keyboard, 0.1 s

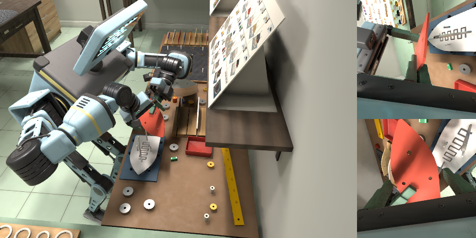R -114 671 797, 41 82 40, -76 55 -34, 108. L -106 663 827, -34 54 -77, 42 82 39, 2. Base. Camera 862, -1 65 76, 100 1 0

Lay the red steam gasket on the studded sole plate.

R> a1 x31 L> x2
